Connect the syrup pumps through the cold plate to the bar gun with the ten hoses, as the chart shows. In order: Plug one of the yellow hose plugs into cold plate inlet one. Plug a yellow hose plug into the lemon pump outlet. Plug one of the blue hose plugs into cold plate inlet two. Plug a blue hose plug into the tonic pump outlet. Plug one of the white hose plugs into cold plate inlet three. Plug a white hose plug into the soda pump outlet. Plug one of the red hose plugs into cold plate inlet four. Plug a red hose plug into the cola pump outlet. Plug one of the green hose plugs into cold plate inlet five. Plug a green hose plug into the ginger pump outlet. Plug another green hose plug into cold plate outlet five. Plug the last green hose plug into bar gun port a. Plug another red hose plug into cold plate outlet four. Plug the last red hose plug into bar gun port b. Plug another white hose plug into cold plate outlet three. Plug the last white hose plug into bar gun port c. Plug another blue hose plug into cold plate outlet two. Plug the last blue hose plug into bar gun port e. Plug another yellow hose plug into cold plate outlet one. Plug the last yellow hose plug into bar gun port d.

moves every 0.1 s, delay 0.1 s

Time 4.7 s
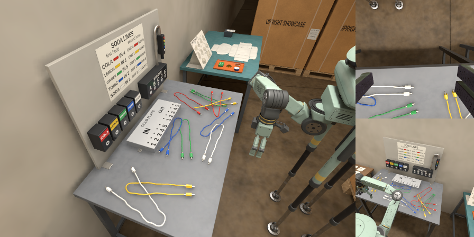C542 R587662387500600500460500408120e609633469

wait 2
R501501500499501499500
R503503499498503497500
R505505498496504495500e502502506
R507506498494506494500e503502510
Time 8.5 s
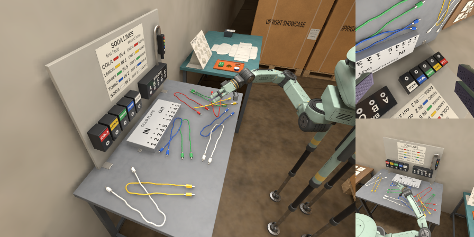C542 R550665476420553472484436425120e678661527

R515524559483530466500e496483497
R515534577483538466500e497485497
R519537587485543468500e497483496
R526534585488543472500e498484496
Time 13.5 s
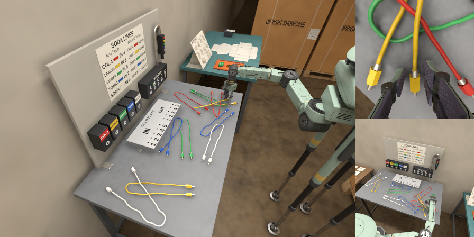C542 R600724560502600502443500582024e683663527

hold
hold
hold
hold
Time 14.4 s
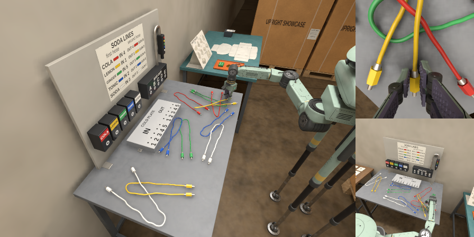C542 R600722561502600502443500582014e683662527

R495466497501495502500e499482497
R491463496504486505500e505481496
R487465494507478508500e509485497
R484469492508474509500e510491498
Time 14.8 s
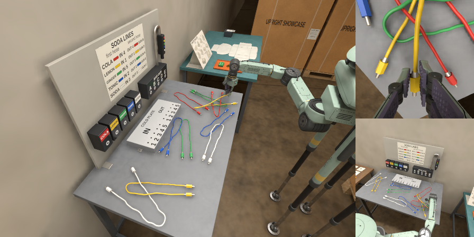C542 R598710560498600504435495576014e684657526

R481471490509474508500e508493498
R478474489511475507500e505494498
R477475489512475507500e504494498
R477474489513474506500e503494498
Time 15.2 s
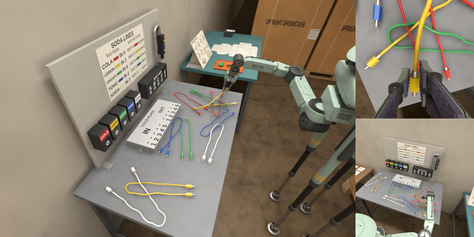C542 R589697555481597516412476541014e687653525

R477474488513475506500e502493498
R476474488514475505500
R476475488515476505500
R476474488517476504500
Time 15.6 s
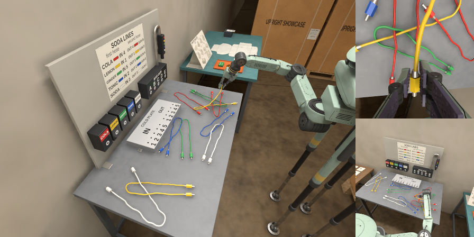C542 R580687551468592524406466506014e687650524

R477474488517477504500
R478474488518478503500e498490497
R477474488519478502500
R477474488520479502500
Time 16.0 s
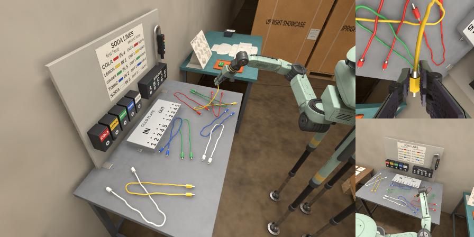C542 R570676546454583533413465466014e686648524

R476474488521480502500
R477474488522481501500
R477474488522481500500e491497499
R477473488523482500500e489502501
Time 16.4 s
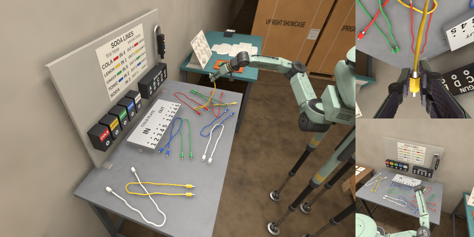C542 R561665541442570541428479433014e684644523

R478474489524484500500
R478473488525484499500
R478472488525485498500e487500499
R479471489525487498500e485500499
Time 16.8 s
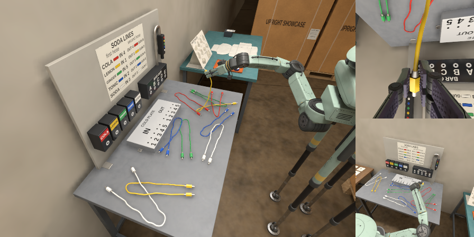C542 R551654536431556547448507415014e679643522

R480471490526488498500e486502500
R482470490527489498500e488502500
R483469491527489498500e487504500
R484468492527490498500e488501499
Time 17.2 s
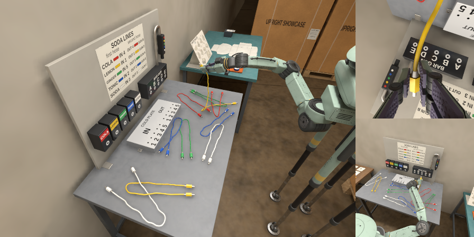C542 R542642531424540552464541416014e673643522

R485466492528492497500e487500498
R487467493528494497500e488500498
R487466493528494497500e488500498
R489465494528496497500e490498497
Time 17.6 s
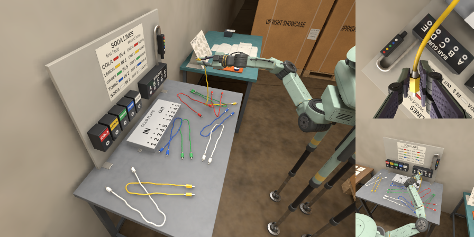C542 R536628528419522554477573436014e667644521

R491464494529497497500e490499497
R493464495529498497500e492497497
R493463496529499497500e492498498
R495463497529500497500e492499498
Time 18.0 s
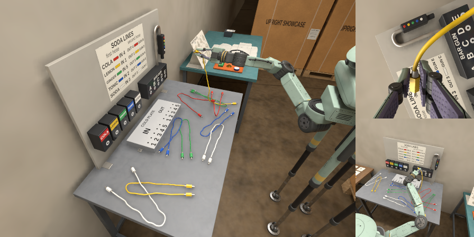C542 R532611525417501555484595475014e662642519

R496463498529502496500e491503499
R498463499529503497500e490504499
R499463499529504497500e493500498
R499463499529505497500e494498497
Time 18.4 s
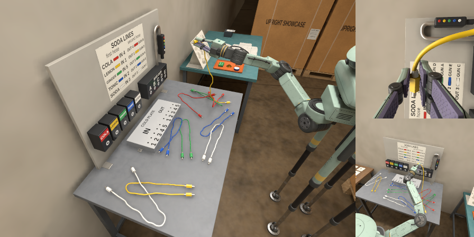C542 R530597524418484554489599512014e659643519

R500463499528506497500e493499497
R500463500528508498500e491503498
R501463500528509498500e492499497
R500463499528510498500e490498496
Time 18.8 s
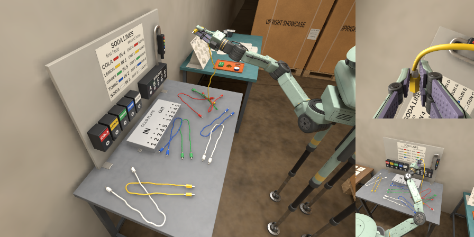C542 R530581524421466551496586551014e656642517

R501463499527511498500e488498495
R501463499526512499500e488500495
R501465500524512499500e488499494
R500473499516508500500e489499495
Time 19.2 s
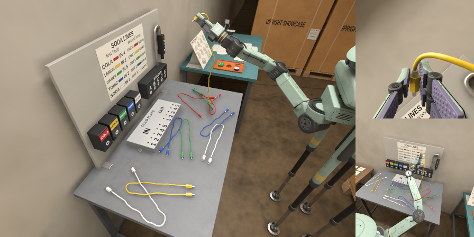C542 R530566524428449547509560580014e651641515

R500483500506503500500e492500497
R501492500
R501497501500500500500
R500500500
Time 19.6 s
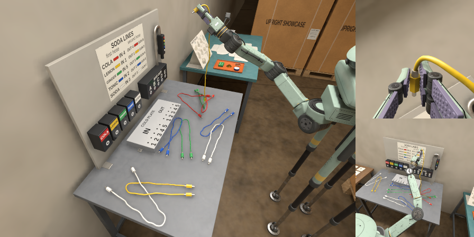C542 R530558524431443544515548586014e648640514

hold
hold
hold
hold
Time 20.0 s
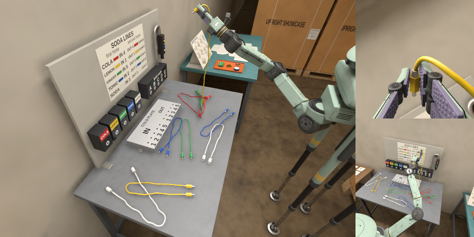C542 R530558524431442544515548586014e648640514

hold
hold
hold
hold
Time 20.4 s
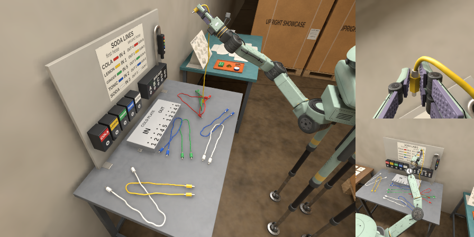C542 R530558524431443544515548586014e648640514

R499504498
R497510494
R493520489
R489529483
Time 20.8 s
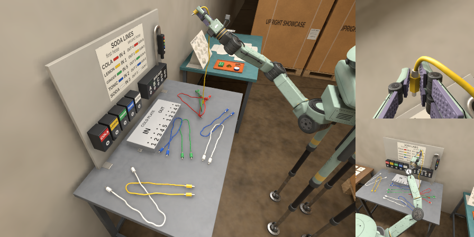C542 R529561522431443544515548586014e647642514

R486539478
R484547474
R483550473
R482549470e483523497
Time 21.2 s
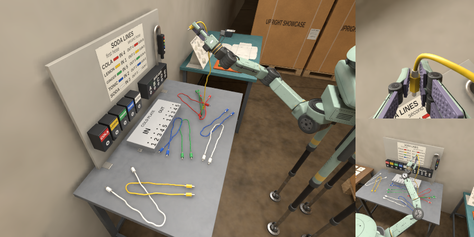C542 R523581511431443544515548586014e641654515

R479545465
R476537460
R472525455
R472513453
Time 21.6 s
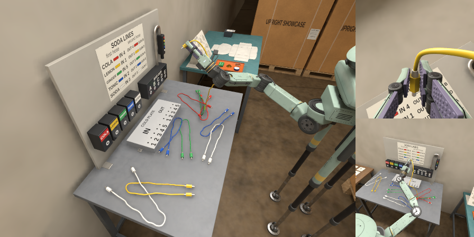C542 R513596495431442544515548586014e630661510

R474505456
R479502464e476494477
R486500476
R492500485
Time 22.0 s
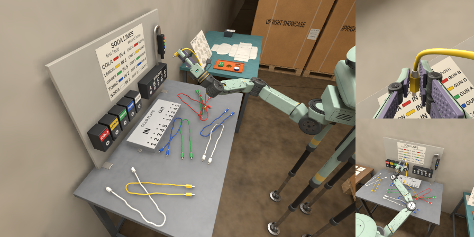C542 R504598481431442544515548586014e620660501

R494504492501500498500
R492510495501500496500
R488519493501501494500
R482528489501501491500
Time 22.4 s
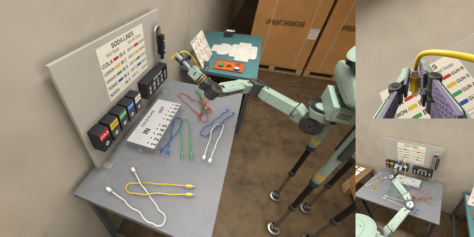C542 R501601477429445544517547587014e617660498

R476538485501501488500
R472544483501501486500
R470549482502501485500
R471549482503501485500e485506483
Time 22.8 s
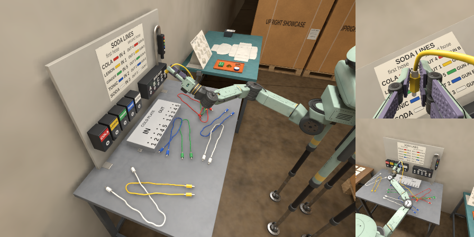C542 R489620470420459544528540587014e611664492

R472549481503500485500e486506483
R472549480502500485500e486508481
R473551479502500484500e485508479
R476551477503499484500e488507481
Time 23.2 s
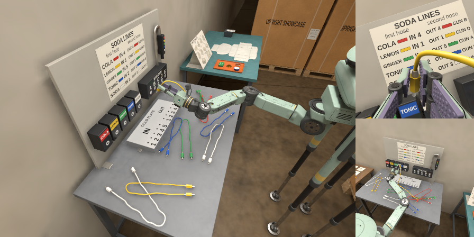C542 R477641461414475544536529588014e605667484

R480550476503498485500
R482553475503498485500
R484551475503498485500
R484553473503498485500
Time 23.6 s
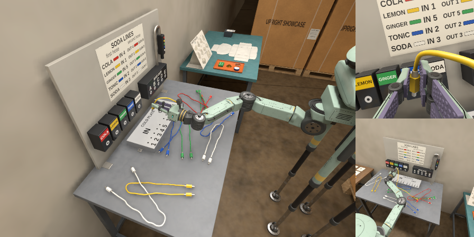C542 R470660452409490541539519590014e602671478

R484552474503497485500
R484554476503497485500
R485553482503497485500
R485553486503497486500e493510477
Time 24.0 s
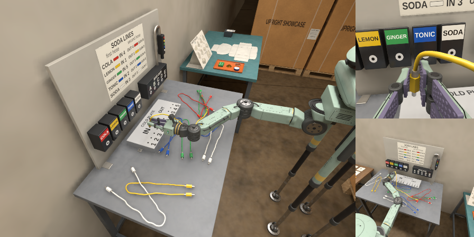C542 R463682442408507538538506592014e597676468

R486546493502497492500
R489538498
R493526502
R496515501
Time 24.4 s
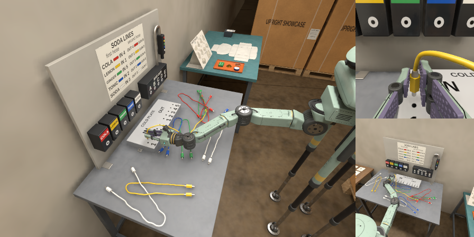C542 R458701440408515535536500593014e595682460

R498506501
R499502500500500499500
hold
hold
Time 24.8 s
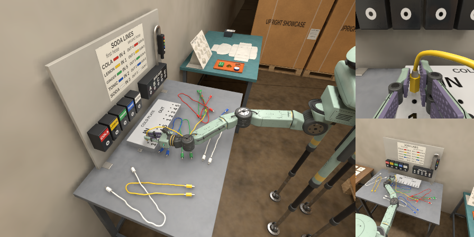C542 R457703440408516535536500593014e595684458

hold
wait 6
R512500496
R525500491
R531499489
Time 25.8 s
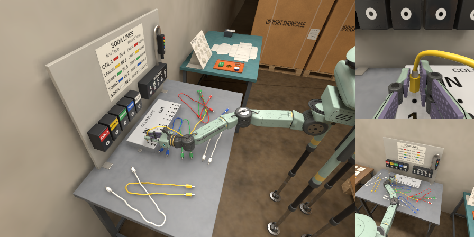C542 R460703438408516535535500594014e596684463

R530499488
R529500488
R527501490e506499515
R519503498e505500512
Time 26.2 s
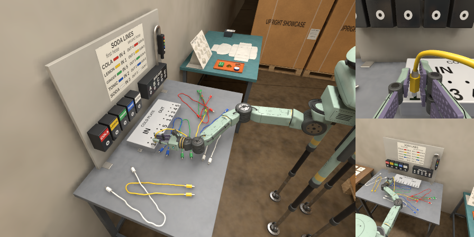C542 R473703433408516535535500594014e599684471

R506505507e503501507
R491506511e500502499
R480504509e496501490
R475501506e493500483
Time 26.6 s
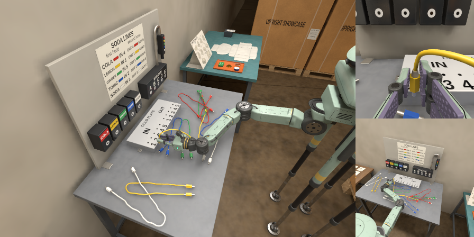C542 R475705436408516535536500593014e599685472

R474500505e492499480
R474498505
R474497504
R480495504
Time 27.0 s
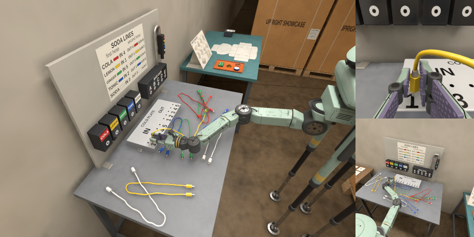C542 R462705438408516535536500593014e596685462

R486494503
hold
R498498501
hold
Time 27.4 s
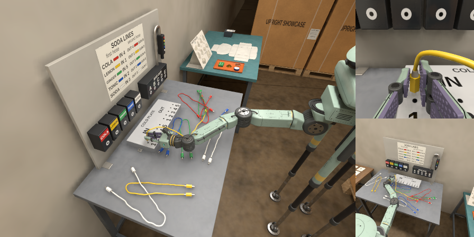C542 R457703440408516535536500593014e595684458

hold
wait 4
R499504499502500499500
R499507499503500498500
R500509499
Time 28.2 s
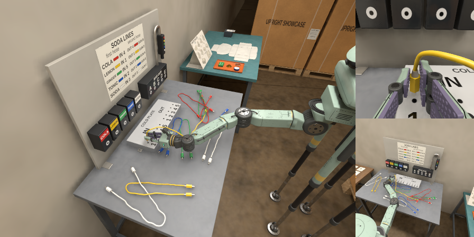C542 R457704439408516535536498593014e594684458

R500507500501500499500
R500506500
R500505500
R500506500
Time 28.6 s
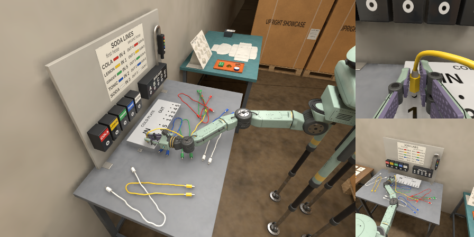C542 R457707439408517536536496593014e594685456

R500507500
R499511500499500498500
R498515500499500497500
R498516500498500496500
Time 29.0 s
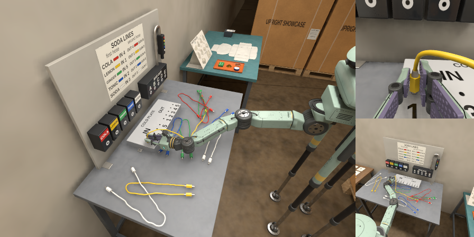C542 R457709440408518536536496593014e594686456

R498517500498500495500
R498517500498500495500
R499515500
R500506500500500500500
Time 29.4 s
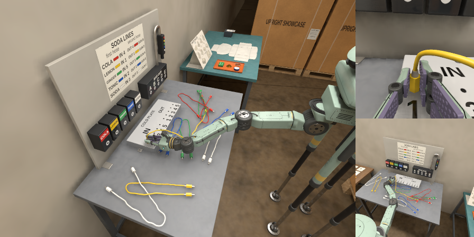C542 R457710440409521536536496593014e594687455

R501500499501500504500
R501499499
hold
hold
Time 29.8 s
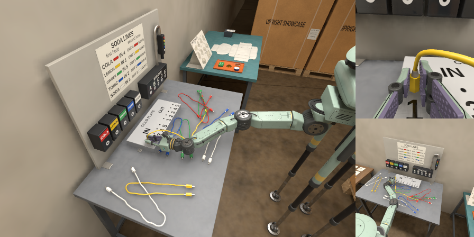C542 R457711440408517536536496593014e594687456

R500498499501500501513
hold
R500499500
hold
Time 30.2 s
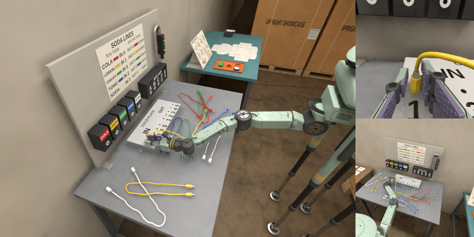C542 R457710439408516536536496593027e594687455

hold
hold
R502500499
R507499497
R517497494498500497505
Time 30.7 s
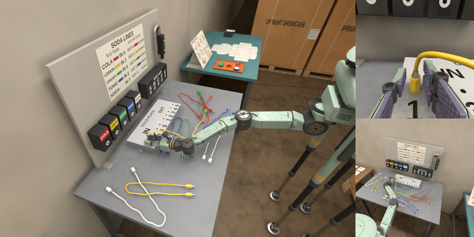C542 R458710439408516536536496593028e595687456

R528495489496500492500e505487526
R536493486494501483500e505481524
R539492485491502474500e502476514
R541491484488503469500e500474505
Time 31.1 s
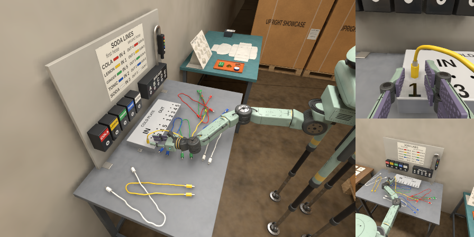C542 R468708435411529535536496593032e597683465

R542488483487503466500e498473496
R543482482490502472500e499475497
R547473480494500484500e503478507
R549468480498500494500
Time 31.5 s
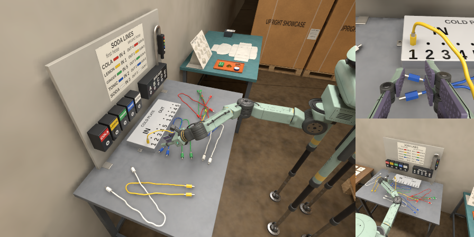C542 R486703429433568530537496593033e597673467

R548463482
R547461481
R547462481
R543465483
